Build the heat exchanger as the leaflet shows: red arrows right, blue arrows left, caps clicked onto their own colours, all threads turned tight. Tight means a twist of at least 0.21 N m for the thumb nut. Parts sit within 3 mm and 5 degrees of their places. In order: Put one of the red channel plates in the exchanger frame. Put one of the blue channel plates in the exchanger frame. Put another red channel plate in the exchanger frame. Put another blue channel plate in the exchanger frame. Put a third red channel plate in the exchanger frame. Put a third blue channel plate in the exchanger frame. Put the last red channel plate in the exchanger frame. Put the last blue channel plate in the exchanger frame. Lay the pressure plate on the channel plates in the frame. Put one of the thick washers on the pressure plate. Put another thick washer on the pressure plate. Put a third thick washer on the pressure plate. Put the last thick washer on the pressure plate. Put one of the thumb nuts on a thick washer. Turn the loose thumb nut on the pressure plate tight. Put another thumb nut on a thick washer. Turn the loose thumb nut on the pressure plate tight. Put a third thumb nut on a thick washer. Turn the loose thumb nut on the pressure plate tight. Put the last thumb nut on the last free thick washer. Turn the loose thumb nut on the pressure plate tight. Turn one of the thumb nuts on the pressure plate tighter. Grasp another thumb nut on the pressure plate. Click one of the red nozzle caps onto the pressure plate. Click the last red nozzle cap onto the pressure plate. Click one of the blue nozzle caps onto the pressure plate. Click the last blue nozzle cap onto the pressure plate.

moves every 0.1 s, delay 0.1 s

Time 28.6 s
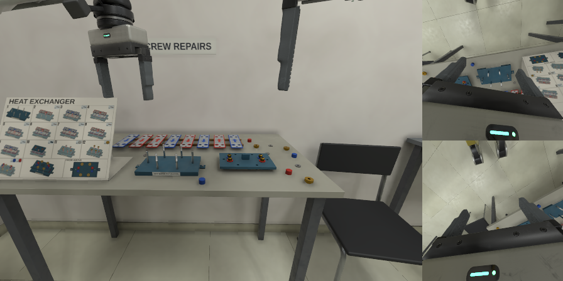C520 R534502294500600500409500541110e565471233 L454510349500600500409500541110e420485293 E524520

hold
R500499500 L500499500
R500495500e500495500 L500495500e500495500
R500490500e500489500 L500490500e500489500
R500485500e500484500 L500485500e499484500
R500481500e500481500 L500480500e500481500
R500476500e499479501 L500476500e502478500
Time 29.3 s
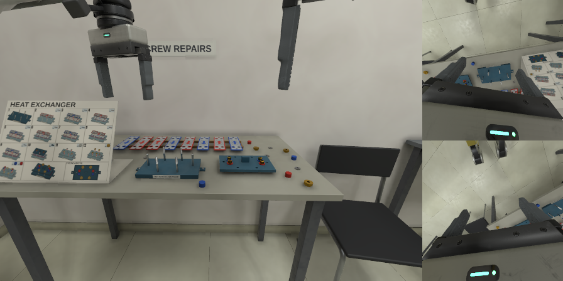C519 R534501294500600500409500541110e564470233 L455508349500600500409500541110e421484294 E524520

R500474500e498479501 L500474500e503477500
R500475500e499479501 L500475500e502478500
R500478500e500479500 L500478500e500479500
R500480500e500479500 L500480500e500479500
R500481500e501479500 L500481500e499480500
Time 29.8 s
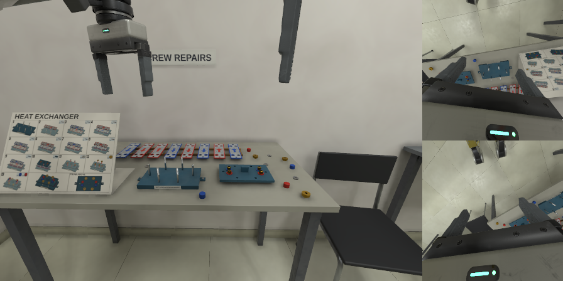C519 R532499291500600500409500542110e560470230 L452507347500600500409500542110e419484292 E524520

R500480500e501479500 L500480500e499479500
R500479500e500479500 L500479500e500479500
R500479500e500479500 L500479500e500479500
R500479500e500479500 L500479500e500479500
R500478500e500479500 L500478500e501479500
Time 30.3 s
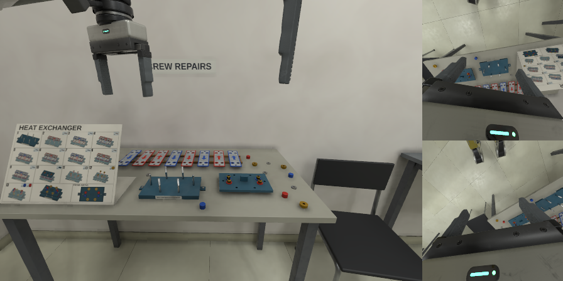C520 R533500294500600500409500541110e563470233 L453507349500600500409500541110e420484293 E524520

R500480500e500479500 L500480500e500479500
R500480500e500479500 L500480500e500479500
R500479500e500479500 L500479500e500479500
R500479500e500479500 L500479500e500479500
R500480500e500479500 L500480500e499480500
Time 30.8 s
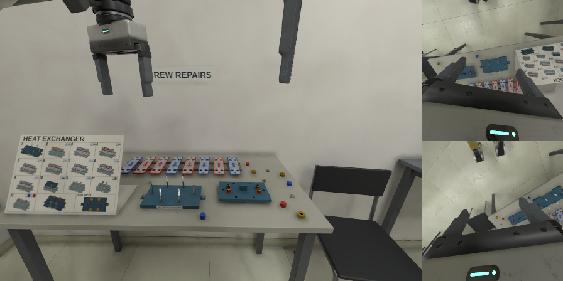C520 R533500294500600500408500540110e564470233 L452507347500600500408500540110e421484291 E524520

R500480500e500479500 L500480500e499480500
R500480500e500479500 L500480500e500480500
R500480500e500480500 L500480500e500480500
R500480500e500480500 L500480500e500480500
R500481500e501480500 L500481500e499480500
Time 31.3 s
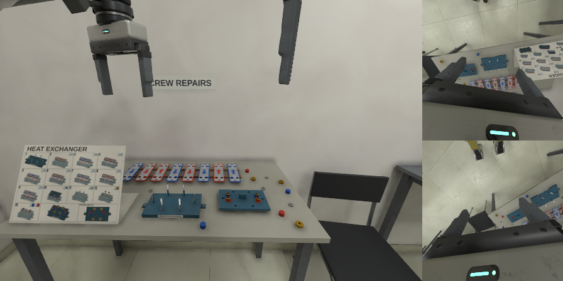C520 R533502293500600500409500542110e562472232 L453509349500600500409500542110e420486293 E524520

R500485500e502479499 L500485500e497481500
R500489500e502483499 L500489500e497485500
R500494500e501491499 Le498492500
hold
hold
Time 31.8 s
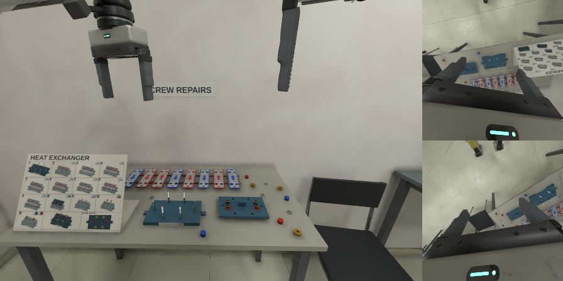C519 R534501293500600500409500541110e564469232 L454508348500600500409500541110e420484292 E524520

L500499500
hold
hold
B500500502
B500500507
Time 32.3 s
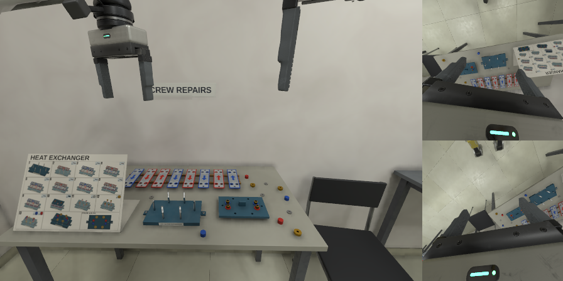C519 R534501293500600500409500541110e564470232 L454508348500600500409500541110e420484292 E524520

B499500515
B498500523
R499500500 B498500530
L499499500 B498500537
L499500500 B498500543
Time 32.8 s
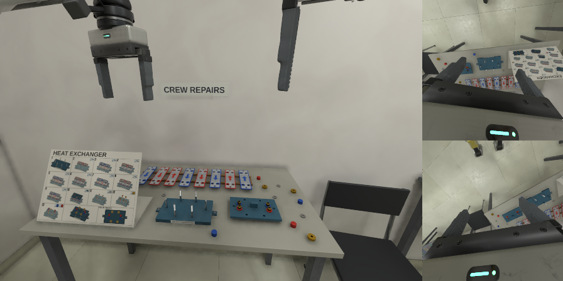C519 R533502295500600500407500538110e566471234 L451510347500600500407500538110e420485291 E524520

L499500500 B497500550
R499499500 B496500556
B496500562
B496499566
B496499571
